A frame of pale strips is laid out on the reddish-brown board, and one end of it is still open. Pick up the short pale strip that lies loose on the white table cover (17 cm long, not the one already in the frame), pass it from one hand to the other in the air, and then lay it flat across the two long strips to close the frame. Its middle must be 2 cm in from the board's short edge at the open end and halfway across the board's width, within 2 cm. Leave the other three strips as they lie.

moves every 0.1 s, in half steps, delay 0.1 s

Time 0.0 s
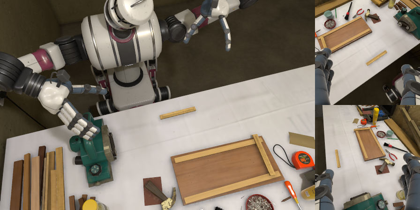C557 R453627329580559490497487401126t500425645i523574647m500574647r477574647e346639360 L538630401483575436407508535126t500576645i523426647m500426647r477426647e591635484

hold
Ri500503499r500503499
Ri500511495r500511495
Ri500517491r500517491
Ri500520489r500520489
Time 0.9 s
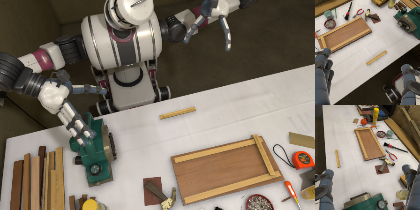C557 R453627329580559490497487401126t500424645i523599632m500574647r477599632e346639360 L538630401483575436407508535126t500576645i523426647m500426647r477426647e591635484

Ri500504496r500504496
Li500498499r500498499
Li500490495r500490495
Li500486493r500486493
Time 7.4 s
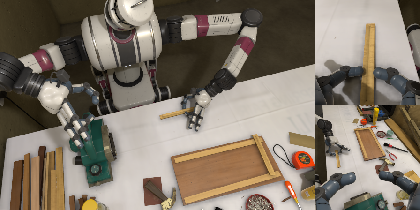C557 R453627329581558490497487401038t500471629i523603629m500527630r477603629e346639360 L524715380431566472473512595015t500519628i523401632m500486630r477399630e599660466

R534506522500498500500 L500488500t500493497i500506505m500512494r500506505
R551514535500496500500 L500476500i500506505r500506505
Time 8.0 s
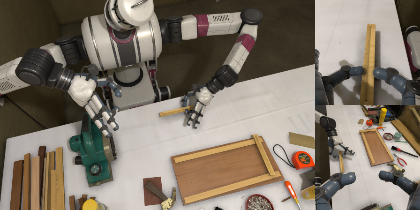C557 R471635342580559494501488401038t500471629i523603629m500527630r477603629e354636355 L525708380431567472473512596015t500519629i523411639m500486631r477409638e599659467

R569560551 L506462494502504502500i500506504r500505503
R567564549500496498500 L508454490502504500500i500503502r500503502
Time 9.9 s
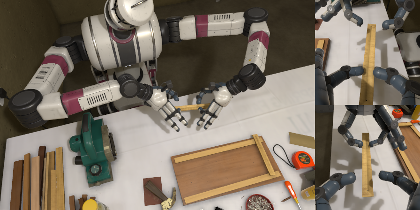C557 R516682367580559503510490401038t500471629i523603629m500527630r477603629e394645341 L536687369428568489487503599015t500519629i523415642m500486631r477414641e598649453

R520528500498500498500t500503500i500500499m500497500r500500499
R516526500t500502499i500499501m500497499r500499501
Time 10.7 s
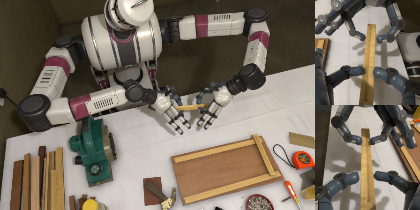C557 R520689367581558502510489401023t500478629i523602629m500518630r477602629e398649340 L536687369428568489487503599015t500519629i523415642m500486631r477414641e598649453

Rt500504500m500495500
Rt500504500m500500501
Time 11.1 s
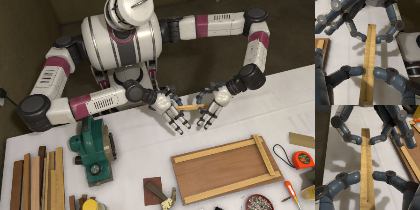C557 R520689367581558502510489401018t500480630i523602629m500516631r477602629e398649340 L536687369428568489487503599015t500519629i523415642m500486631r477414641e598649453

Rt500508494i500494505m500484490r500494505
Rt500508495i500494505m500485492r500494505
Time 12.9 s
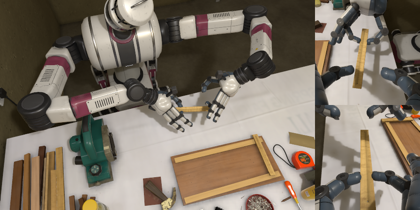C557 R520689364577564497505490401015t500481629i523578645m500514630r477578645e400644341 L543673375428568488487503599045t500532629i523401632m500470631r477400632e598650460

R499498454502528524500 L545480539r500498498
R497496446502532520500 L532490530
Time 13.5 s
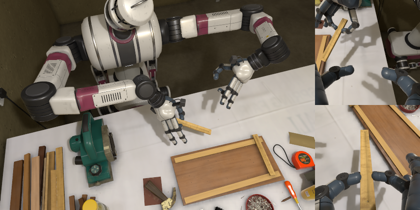C557 R518689345558577474468492406015t500481629i523577645m500514630r477577645e407636344 L553669384428568488487503599046t500533629i523400632m500469631r477399631e598653467

R497502438498540500500e518500502
R497504440498540500500
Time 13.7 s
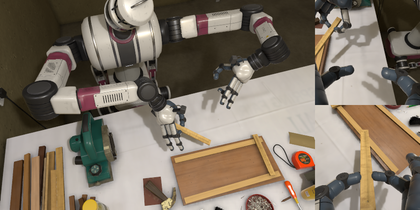C557 R518689340555576467458492410015t500481629i523577645m500514630r477577645e409636344 L553669384428568489487503599046t500533629i523400632m500469631r477399631e598653466

R497506442500538500500
R497506446498538500500
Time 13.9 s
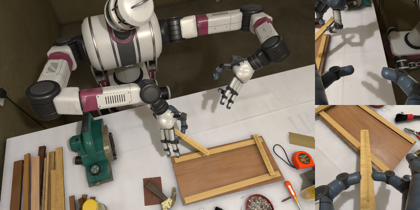C557 R517689333550577459445492417015t500481629i523577645m500514630r477577645e411636344 L553669384428568489487503599046t500533629i523400632m500469631r477399631e598653466

R497508448498540500500
R499512452498540498500
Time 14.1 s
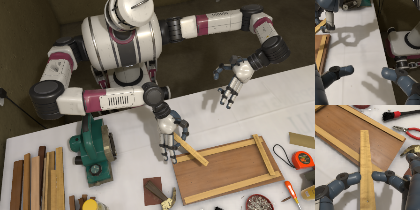C557 R517690326541577451431491428015t500481629i523577645m500514630r477577645e415636345 L553669384428568489487503599046t500533629i523400632m500469631r477399631e598653466

R499514454494538496500
R497516460490536496500
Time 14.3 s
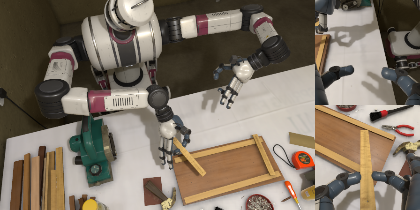C557 R517691322536576446423492437015t500481629i523577645m500514630r477577645e418636346 L553669384428568489487503599046t500533629i523400632m500469631r477399631e598653466

R500520466486536494500
R500522474482534492500
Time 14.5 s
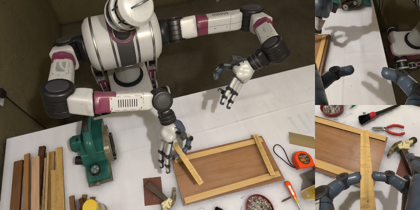C557 R516694317528572436413491451015t500481629i523577645m500514630r477577645e422637347 L553669384428568489487503599046t500533629i523400632m500469631r477399631e598653466

R500522478480532492500
R500520484480528494500
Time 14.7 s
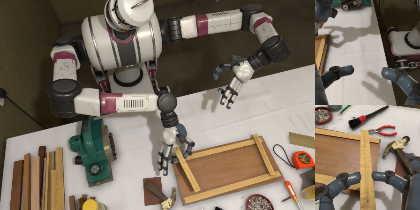C557 R516696314523568430409490460015t500481629i523577645m500514630r477577645e427639348 L553669384428568489487503599046t500533629i523400632m500469631r477399631e598653466

R502518490480522496500
R500514494484514498500
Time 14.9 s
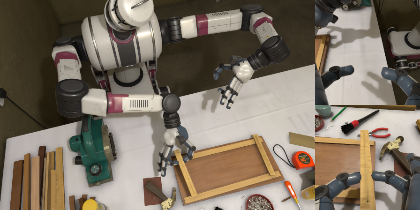C557 R516698313516561422405489471015t500481629i523577645m500514630r477577645e431640349 L553669384428568489487503599046t500533629i523400632m500469631r477399631e598653466

R500510496490510498500
L500500500
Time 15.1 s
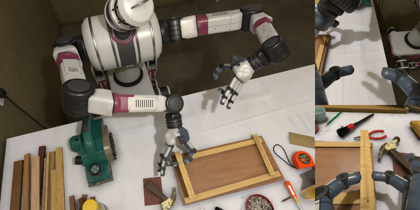C557 R516699312514558420404489475015t500481629i523577645m500514630r477577645e433641350 L553669384428568489487503599046t500533629i523400632m500469631r477399631e598653466

R500502502498502500500
hold
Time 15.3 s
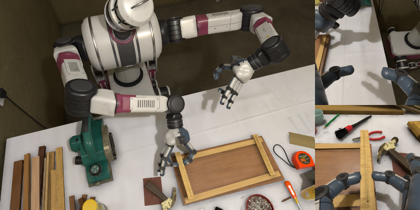C557 R516699312513557419403489476015t500481629i523577645m500514630r477577645e433641350 L553669384428568489487503599046t500533629i523400632m500469631r477399631e598653466

R500500500
R500504498
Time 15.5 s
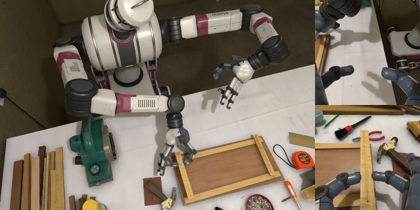C557 R516699312513556419403489477015t500481629i523577645m500514630r477577645e434641350 L553669384428568489487503599046t500533629i523400632m500469631r477399631e598653466

R500520498
R502538498500502502500
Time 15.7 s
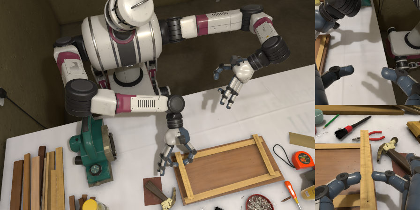C557 R516700312513557419403489477015t500481629i523577645m500514630r477577645e434642350 L553669384428568489487503599046t500533629i523400632m500469631r477399631e598653466

R502546498
R502542498
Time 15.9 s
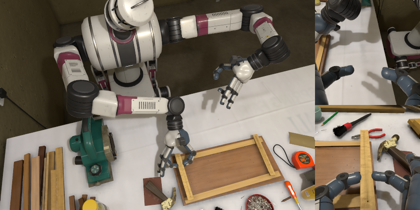C557 R516705312512557418403488477015t500481629i523577645m500514630r477577645e435645350 L553669384428568489487503599046t500533629i523400632m500469631r477399631e598653466

R500532500
R500520500
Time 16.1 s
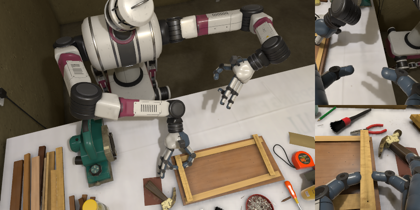C557 R516710311512557418403488477015t500481629i523577645m500514630r477577645e436647350 L553669384428568489487503599046t500533629i523400632m500469631r477399631e598653466

hold
R498504500
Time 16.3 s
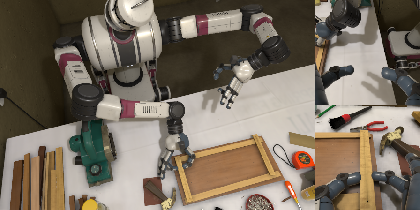C557 R516711311512556418403488477015t500481628i523577645m500514630r477577645e436648350 L553669384428568489487503599046t500533629i523400632m500469631r477399631e598653466

hold
hold
Rt500504498m500492496
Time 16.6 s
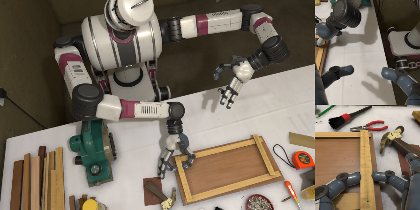C557 R516711311512556418403488477015t500481628i523577645m500514630r477577645e436648349 L553669384428568489487503599046t500533629i523400632m500469631r477399631e598653466

Rt500499500m500499500
Rt500498500m500501500
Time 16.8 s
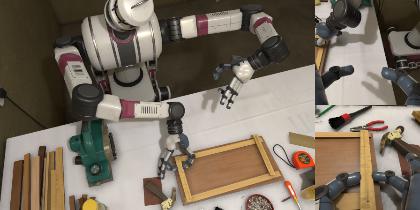C557 R516711311512557418403488478017t500480628i523577645m500515631r477577645e436648349 L553669384428568489487503599046t500533629i523400632m500469631r477399631e598653466

Rt500497500m500503500
Rt500496500m500503499
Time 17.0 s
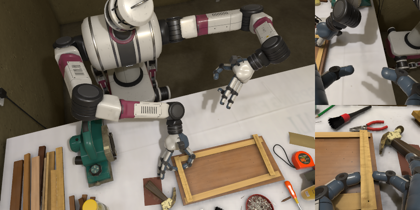C557 R516711311512557418403488478019t500480628i523577645m500517631r477577645e436648349 L553669384428568489487503599046t500533629i523400632m500469631r477399631e598653466

Rt500492502i500507496m500507500r500507496
Rt500491503i500514492m500508500r500514492
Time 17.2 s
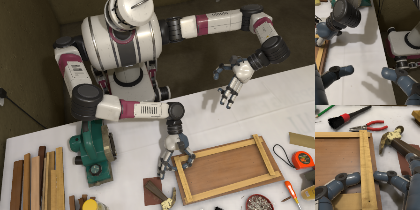C557 R516711311512557418403488478024t500478628i523580644m500520631r477580644e436648349 L553669384428568489487503599046t500533629i523400632m500469631r477399631e598653466

Rt500491503i500517490m500505500r500517490
Rt500492502i500513492r500513492
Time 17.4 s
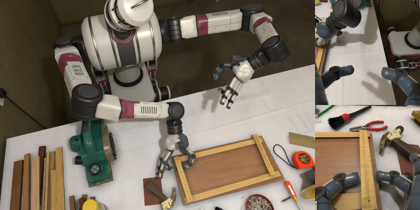C557 R516710311512556418403488478031t500475628i523591638m500524631r477591638e436648349 L553669384428568489487503599046t500533629i523400632m500469631r477399631e598653466

Rt500493502i500511493r500511493
R502498500t500487502i500509493m500505500r500509493
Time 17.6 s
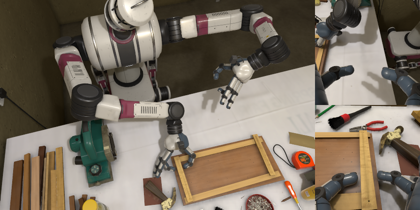C557 R516710311512557418403488478032t500474628i523595635m500524630r477595635e436648349 L553669384428568489487503599046t500533629i523400632m500469631r477399631e598653466

R502486502t500487502
R500466504t500486502i500503497m500507500r500504497
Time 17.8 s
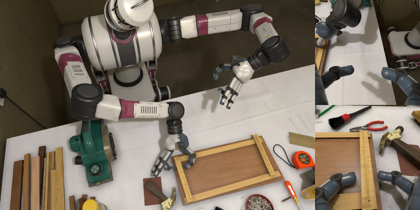C557 R516709312512557419403488477045t500465630i523599632m500527631r477601631e436647349 L553669384428568489487503599046t500533629i523400632m500469631r477399631e598653466

R496444510t500498500i500504496
R490430522t500499504i500504496m500510508
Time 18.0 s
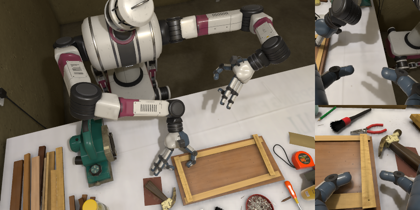C557 R516703312512557418403488477051t500461630i523599633m500530631r477602630e435643350 L553669384428568489487503599046t500533629i523400632m500469631r477399631e598653466

R483424538t500500506
R477430548
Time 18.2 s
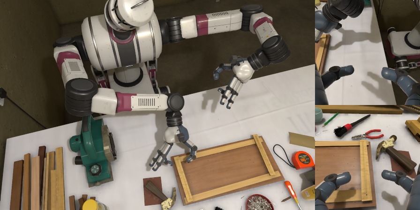C557 R513693318512556418403488477058t500461634i523599633m500537637r477602629e433638350 L553669384428568489487503599046t500533629i523400632m500469631r477399631e598653466

R475446552e482466504
R479464546
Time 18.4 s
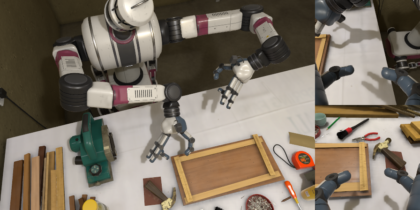C557 R511689322512556418403488477060t500461636i523598633m500538638r477602629e430634351 L553669384428568489487503599046t500533629i523400632m500469631r477399631e598653466

R482480534
R490490520i500504496
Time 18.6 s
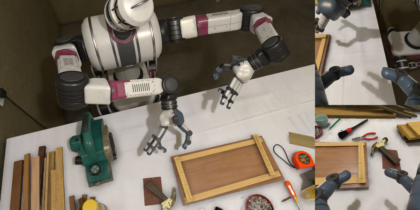C557 R509687326512556418403488477060t500461637i523598633m500538638r477602629e429632351 L553669384428568489487503599046t500533629i523400632m500469631r477399631e598653466

R496496508
Rt500499500
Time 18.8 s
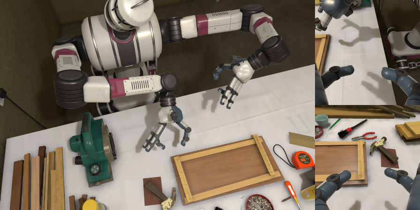C557 R509686327512557418403488477060t500461637i523598633m500538639r477602629e429631351 L553669384428568489487503599046t500533629i523400632m500469631r477399631e598653466

hold
Ri500504496
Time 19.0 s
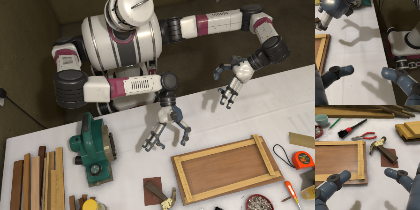C557 R509686327512557418403488477060t500460637i523598633m500538639r477602629e429631351 L553669384428568489487503599046t500533629i523400632m500469631r477399631e598653466

R500500500
hold
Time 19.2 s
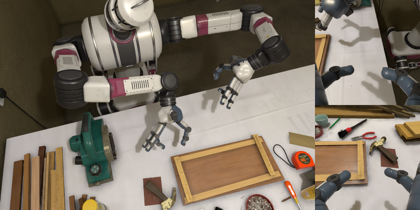C557 R509686327512557418403488477060t500460637i523598633m500538639r477602629e429631351 L553669384428568489487503599046t500533629i523400632m500469631r477399631e598653466

hold
Ri500506494
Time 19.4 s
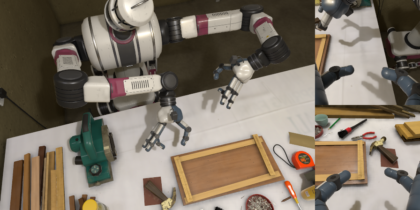C557 R509686327512557418403488477060t500460637i523598633m500538639r477602629e429631351 L553669384428568489487503599046t500533629i523400632m500469631r477399631e598653466

hold
